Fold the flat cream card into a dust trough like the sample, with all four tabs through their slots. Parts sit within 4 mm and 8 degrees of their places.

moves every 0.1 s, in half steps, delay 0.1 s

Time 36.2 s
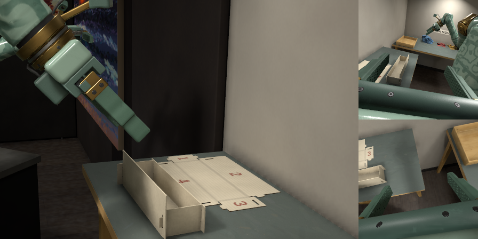C513 R488536389566573517534491406110e404547363 L429520550546508411411503455110e337537584

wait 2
R503500505502500500500
R511500512506502499500
R519500521510504497500
R526500530514504498500e520504501
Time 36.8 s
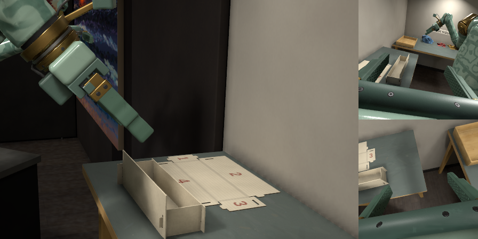C513 R490537391567572519533494406110e406548363 L429520550546508411411503455110e337537584

R531500539521504497500e522502501
R538500546525504497500e528506504
R543500554527506496500e535506507
R548498563529506496500e539506507
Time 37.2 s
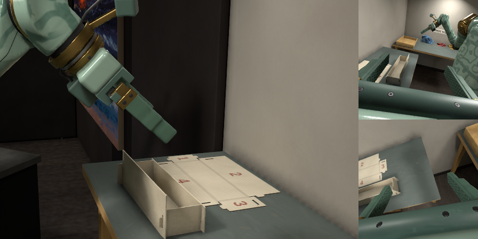C513 R499537401569567529529511405110e412548364 L429520550546508411411503455110e337537584

R548494573531506496500e543506508
R551492582535506497500e547504510
R551492588537504497500e551504513
R549488596537502495500e553502513
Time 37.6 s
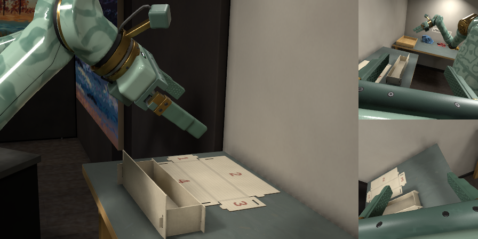C513 R510536419572556542525534410110e423549366 L429520550546508411411503454110e337537584

R546486605539502495500e554498516
R539484612541500498500e556496516
R531482615541496498500e556492516
R522482618539492495500e556488516
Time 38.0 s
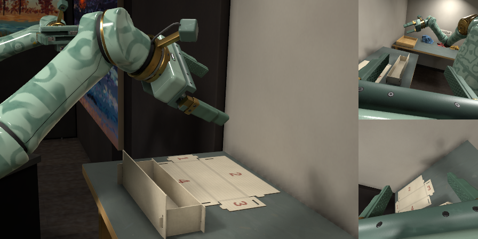C513 R519533444572540556526559424110e436547369 L429520550546508411411503455110e337537584

R512482621539490495500e556484516
R502478619537486493500e556480518
R494470616538480487500e554476520 L498498500
R488456605537476479500e548478519
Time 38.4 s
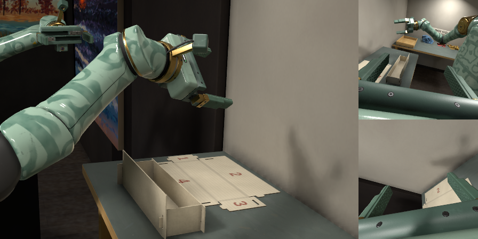C513 R521528470567518572537576447110e449543373 L429520550546508411411503455110e337537584

R480440588532474470500e542482520
R472432573528472461500e535486521
R461430561522470455500e530490520
R448436555517466452500e525494522
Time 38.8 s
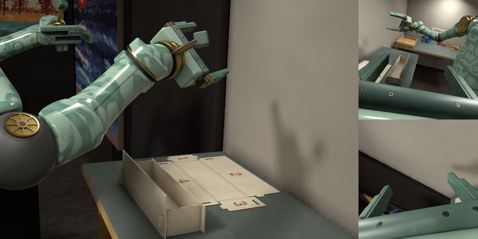C513 R515514487551485585566571473110e457540378 L429520550546508411411503455110e336537584

R436448552511464451500
R426464550503462452500e525496524
R421484548494460453500e525492522
R419506543486460456500e523492521
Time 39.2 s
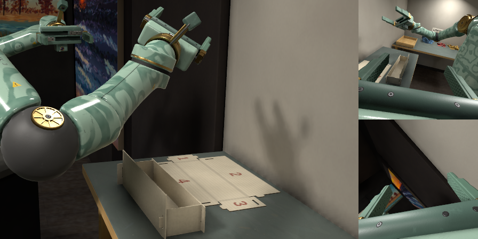C513 R500506499516470594591542498110e462539383 L429520550546508411411503455110e337537584

R422526538480460457500e521492521
R429546533473462460500e521490521
R440562526467466463500e522488519
R451576518462468467500e522488519
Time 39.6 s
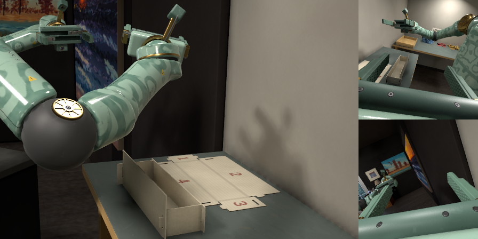C513 R484516506482488598597515520110e467537387 L429520550546508411411503455110e336537584

R466582510458474470500e520486519
R480584501457480474500e518486517
R493584493455484476500e518486515
R504582486455488478500e516486514
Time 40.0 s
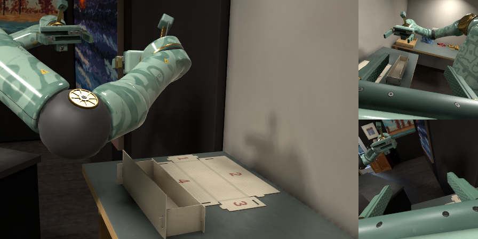C513 R479535507467525591594504533110e471535391 L429520550546508411411503455110e337537584

R513576482456494480500e514486514
R519568478458498482500e513488512
R524558475462500485500e513488512
R526550473466502485500e511488510
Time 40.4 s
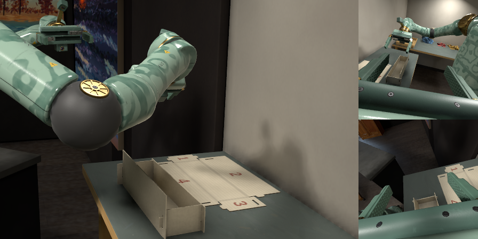C513 R483550503470556577593502536110e473532394 L429520550546508411411503455110e336537584

R528544474467504487500e509490509
R526534475473506488500e509490509
R523526479477506491500e507492505
R521520481481504493500e505494507
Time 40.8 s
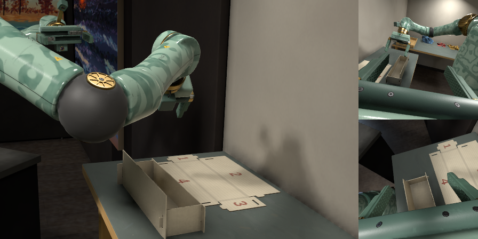C513 R489559497478573564595501532110e475531395 L429520550546508411411503455110e337537584

R516514486487504494500e503496505
R509510491491502495500
R503504494494502497500
hold
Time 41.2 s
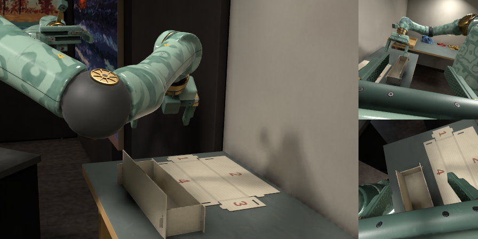C513 R491561495482579559595500530110e476530396 L429520550546508411411503455110e336537584

hold
R500500498
hold
B501499500
B505498499
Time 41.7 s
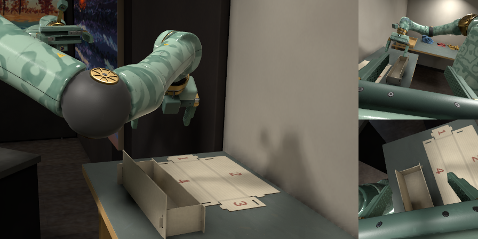C513 R491561495482579559596500530110e476530396 L429520550546508411411503455110e337537584

B509496498
R502500502 B513493496
B517491495
B521489495
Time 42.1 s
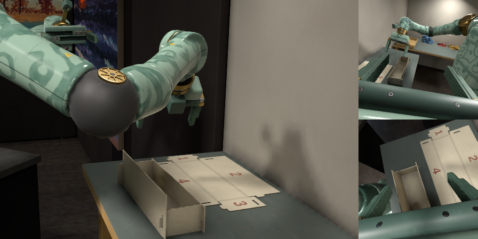C513 R496561495482579559596500529110e481530396 L434520551545508411411503455110e344537586

B523488495
B525488494
B526487494
B526487494
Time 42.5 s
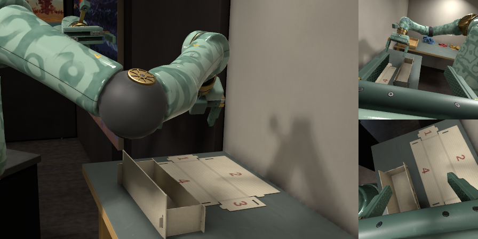C513 R509561496483579559596500527110e492530397 L448520553543508410410503457110e358537589

B525487494
B523488494
B521489494
B518491495
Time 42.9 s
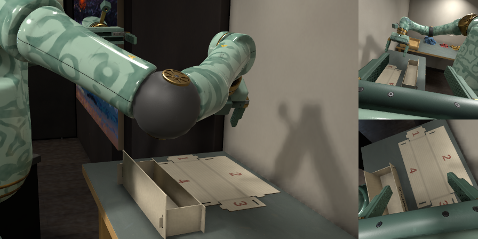C513 R521561496484579560597500525110e502530397 L461520554542508409409503459110e372537592

B514493497
B510495498
B506497498
hold
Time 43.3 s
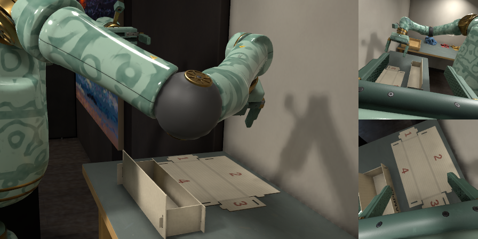C513 R528561496485579560597500524110e507530398 L468520554541508409409503459110e378537593

hold
hold
hold
hold
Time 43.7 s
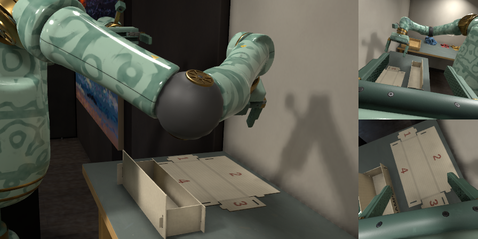C513 R528561496485579560597500524110e507530397 L468520554541508409409503460110e378537593

R491512537498496500473 L518518500503488508494
R480528574498492500460 L536536503505476519488
R478542586496490497461 L541544508505472521500
R479552578496490497460 L542546506505472521494
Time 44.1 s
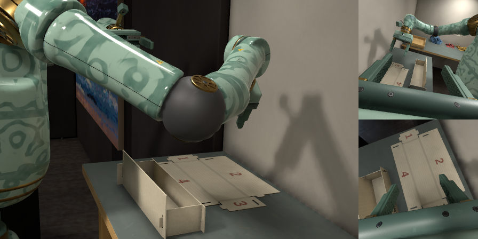C513 R525566506483579558596500528058e509535410 L474525555550515414414496449098e378538593

R483564562496490497500 L542544504507472521500
R487576549498490498500 L540544503507472521494
R489588533498490500500 L540544505507472521500
R493590521496492499500 L539544507507472521494
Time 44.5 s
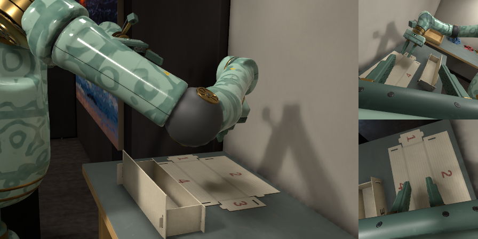C513 R522581519479581555593500536030e508541422 L483535556563528427428486432086e379538593

R497576510498496498500 L540544505507472521500
R498554502 L538544505505472521494
R498528498 L536544505505472521500
L536546505507470523494
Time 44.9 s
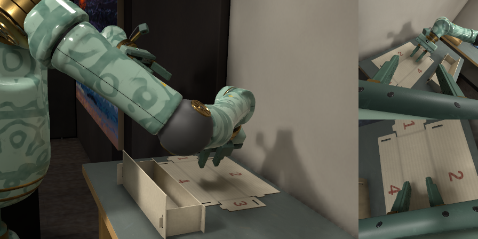C513 R521596521478582553592500539030e505545425 L492546557571542443447479418074e383537592

L533546507507470523500
L531546506507472521494
L529548508507472521500
L525550507507472521500
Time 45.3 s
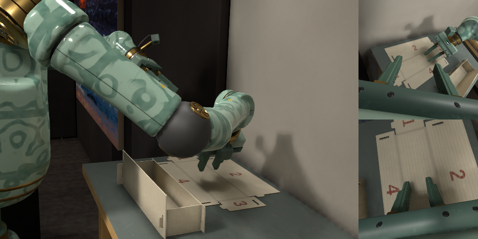C513 R521596521478582553592500539030e505545425 L500556559573557462469477408062e390536591

L524552505507472521500
L521552507505472521500
L519552507505472521500
L515554506507472521497
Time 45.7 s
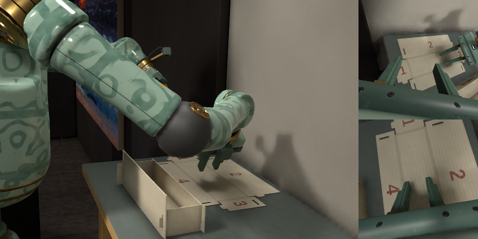C513 R521596521478582553592500539030e505545425 L505568560569570480493478403062e398537587

L513554506507472521497
L511554506507472521500
L505556505507472523500e541494477
L503556505507472523500e543486480
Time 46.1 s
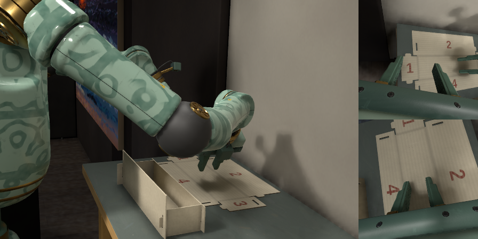C513 R521596521478582553592500539030e505545425 L508581562559581497517484403059e407537582

L501554504507472521500e543484478
L497554504505474519500e542484475
L496542501504484513500e527492481
L498528500e511500491
